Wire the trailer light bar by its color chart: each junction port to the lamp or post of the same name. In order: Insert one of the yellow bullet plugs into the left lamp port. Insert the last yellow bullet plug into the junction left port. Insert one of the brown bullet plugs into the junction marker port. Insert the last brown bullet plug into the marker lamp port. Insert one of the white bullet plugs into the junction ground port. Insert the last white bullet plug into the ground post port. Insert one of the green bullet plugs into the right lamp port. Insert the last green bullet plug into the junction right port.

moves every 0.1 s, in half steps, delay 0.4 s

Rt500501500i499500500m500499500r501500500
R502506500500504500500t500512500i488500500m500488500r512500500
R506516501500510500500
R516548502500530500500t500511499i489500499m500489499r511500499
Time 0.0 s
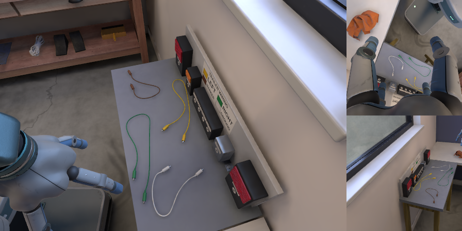C558 R450600268500600500500500600161t500407658i593500658m500593658r407500658e382547246

R528586503500552500500t500511499i490500499m500490499r510500499
R541616504500570500500t500512500i489500500m500489500r511500500
R547632504500580500500t500512500i488500500m500488500r512500500
R540616502500572498500t500513500i488500500m500488500r512500500
R528584501500552498500t500512500i488500500m500488500r512500500
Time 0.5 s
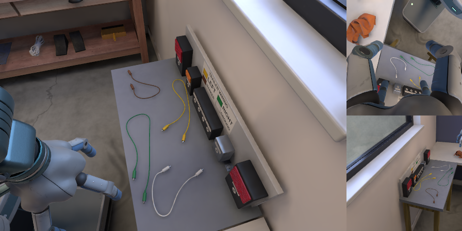C558 R452608269500600500517500599141t500420657i580500658m500580658r420500658e383547246

R516546501500530498500t500512500i488500500m500488500r512500500
R508518499500514498500t500512500i488500500m500488500r512500500
R502504500t500512500i488500500m500488500r512500500
Rt500512500i488500500m500488500r512500500
Rt500512500i488500500m500488500r512500500
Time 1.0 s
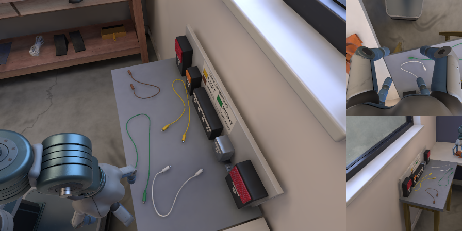C558 R462636269499600500569501573104t500440657i563500658m500563658r437500658e395547252

Rt500512500i488500500m500488500r512500500
Rt500512500i488500500m500488500r512500500
Rt500512500i487500500m500487500r513500500
Rt500512500i487500500m500487500r513500500
Rt500505500i487500500m500487500r513500500 B502500503
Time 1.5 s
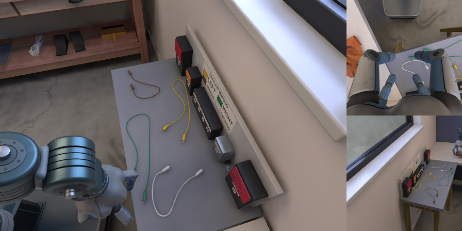C558 R462637269500600500571500570067t500459657i545500658m500545658r455500658e397548253

Rt500505500i494500500m500494500r506500500 B509500513
Ri494500500m500494500r506500500 B520501529
R502502504t500505499i494500498m500494498r506500498 B531501546
Rt500501500i497500500m500497500r503500500 B539502556
Ri499500500m500499500r501500500 B544503564
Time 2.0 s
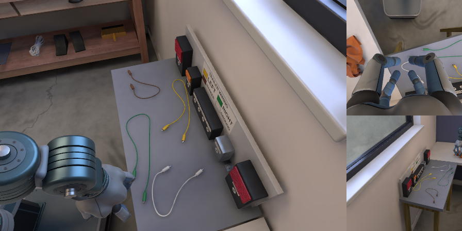C558 R463637270500600500571500571033t500475658i527500658m500527658r473500658e397548253

R500500502500498500500 B547503568
B547503566
B544503562
B539502556
B532502544
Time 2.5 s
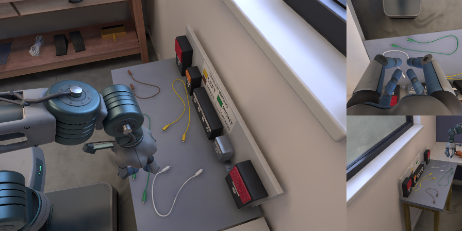C558 R479637298500600500555500584025t500478657i522500657m500522657r478500657e415548266

R500500498 B522501530
R500500496 B511501514
R499498494502502500500
hold
R500500500500500500500
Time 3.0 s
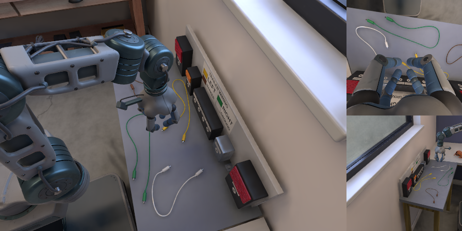C558 R489637330500600500536500593025t500478658i522500657m500522657r478500657e436548287

R500500502
hold
hold
hold
R502502500t500501500i499500500m500499500r501500500 B500500500
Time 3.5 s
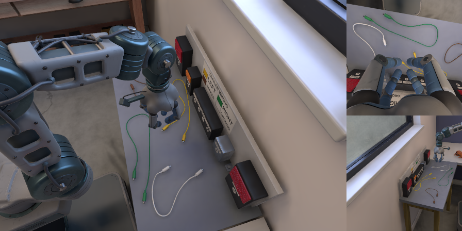C558 R490637333500600500535500594026t500478658i522500657m500522657r478500657e438548290

R508508501500506500500t500505500i495500500m500495500r505500500
R516520504500514500500
R535542509500526500500t500505500i495500500m500495500r505500500
R553566511500540500500t500503498i496500498m500496498r504500498
R570592514500552500500t500508497i489500495m500489495r511500495
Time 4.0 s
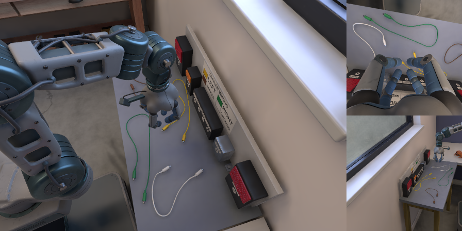C558 R491638333500600500535500594025t500478658i522500657m500522657r478500657e438548290

R578608517500558498500t500502499i496500498m500497498r504500498
R574612513500554498500t500505498i493500497m500493497r507500497
R563604510502546498500
R547580504502532498500t500501499i498500499m500498499r502500499
R528554501502518498500t500499501i501500501m500501501r499500501
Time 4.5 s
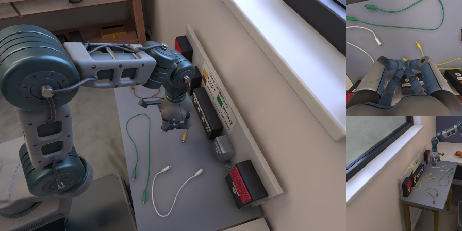C558 R504655336499600499565501576006t500487656i512500655m500512655r488500655e450552299

R514532501
R508518501
R504506500500500498500t500498501i503500502m500503502r497500502
hold
R500500500t500498501
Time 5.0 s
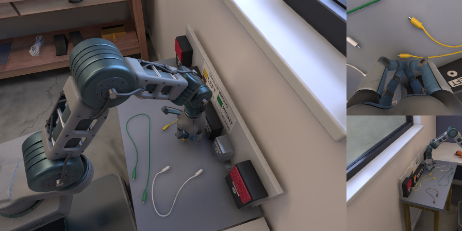C558 R517676337499600500585501553007t500487656i512500655m500513655r488500655e469565309

hold
hold
hold
R484502501
R472504503
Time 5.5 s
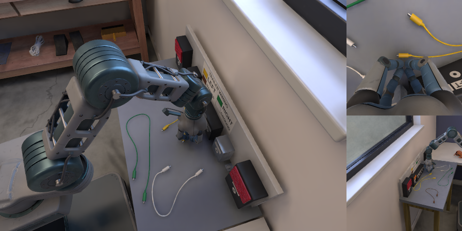C558 R517678337500600500585500553011t500485657i515500657m500515657r485500657e470566310

R472510505
R480516502
R488520501
R496518500
R498512500
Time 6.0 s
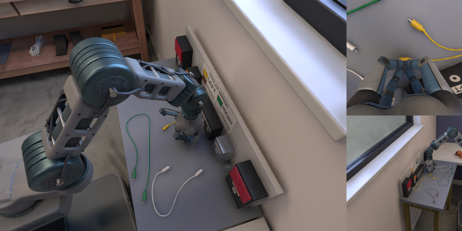C558 R514679338500600500585500553012t500485657i515500657m500515657r485500657e468565310

R500508498
R499506494500492500500
R497506490500480500500
R494506476500460502500
R491506465498438502500m500499500
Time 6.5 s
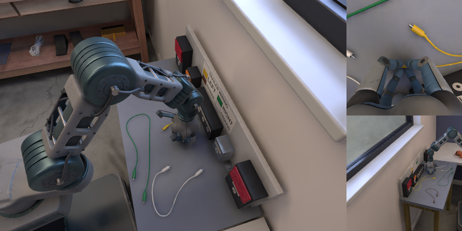C558 R512682338500600500585500553012t500485657i515500657m500516657r485500657e469566312

R488506457498424500500
R486506453500422500500
R488506459500438502500
R493506471498458502500
R497506484498476500500
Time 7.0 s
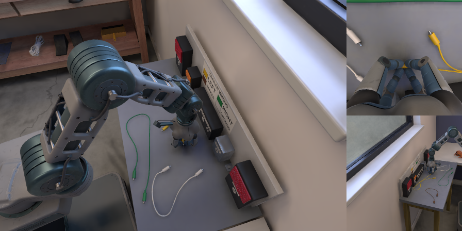C558 R510683333500600500561500579012t500485657i516500658m500516658r485500657e468565309

Rt500499500
Rm500498499
hold
Ri499500500
Rt500500501
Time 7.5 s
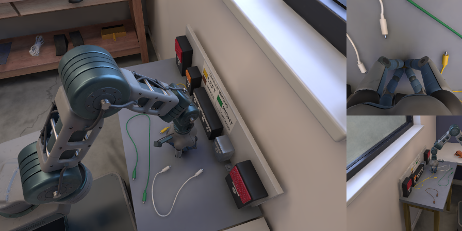C558 R508683326501600500523500597013t500485657i516500658m500516658r484500658e467563302

hold
Ri499500499
Rt500499500i500500499m500499499r499500500
R498500496t500489500i509500499m500508499r490500500
R498492496t500488500i511500499m500510499r488500500
R500480498i509500500m500510500
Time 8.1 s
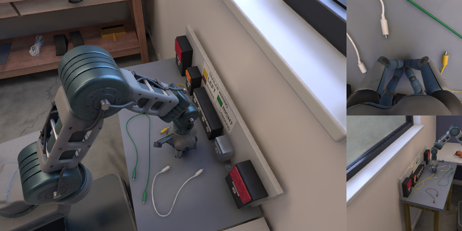C558 R508683326500600500523500597013t500484658i516500658m500516658r484500657e467563302

R500470500500502502500t500499500i503500501m500504501r497500500
R500470504504512502500r501500500
R501474506506526503500
R503482508511544505500i499500500m500499500
R503488512517562506500
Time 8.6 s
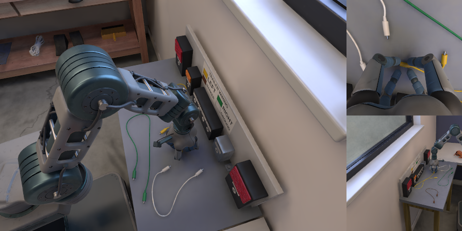C558 R508681326500600500523500597032t500473658i525500657m500524657r474500657e466562302

R501494512522574504500
R501496510524580502500
R499498510524584498500
R497498510524586494500
R495498511523584490500
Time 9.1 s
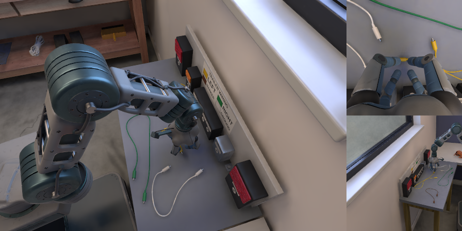C558 R508675328498600508553494585031t500475658i525500658m500525658r475500657e464559298

R495498509521584486500
R493498507519584484500
R489498509516584480500
R489498511510580479500
R489500511506574481500e469502575
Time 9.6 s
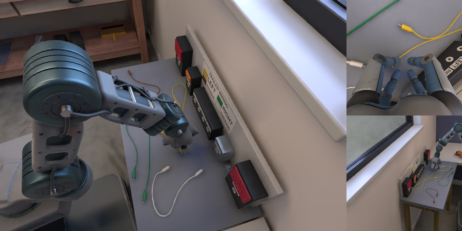C558 R508674331516595526595478520031t500475658i525500658m500525658r475500657e459555295

R489502511504572482500e478512582
R491500509500576478500
R490498517498582474500
R486498523494584474500
R488498519490586475500
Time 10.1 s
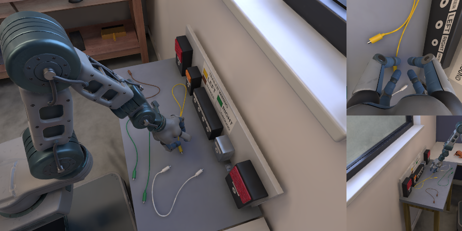C558 R507673334548587513578465448031t500475658i525500658m500525658r475500657e448552309

R490502517484586477500
R490504521482584480500
R490508517483574486500
R491512507485560489500
R494516497489540493500
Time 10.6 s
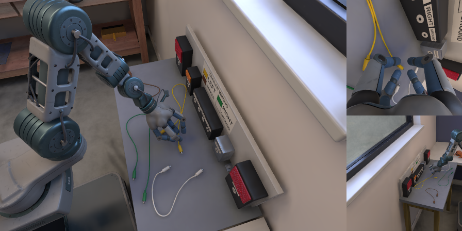C558 R504673336559574469514453413031t500475658i525500658m500525658r475500657e442561342

R495516490496522496500
R497512486498510498500
R499508488
R499504494
hold
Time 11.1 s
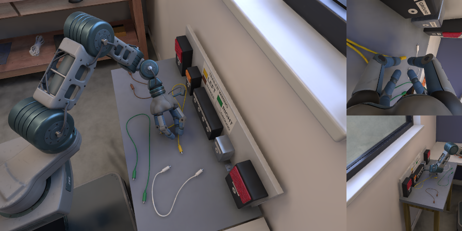C558 R501675338537561430457444429031t500475658i525500658m500525658r475500657e445583362

hold
hold
hold
R516504478500508500500
R530508457500516500500
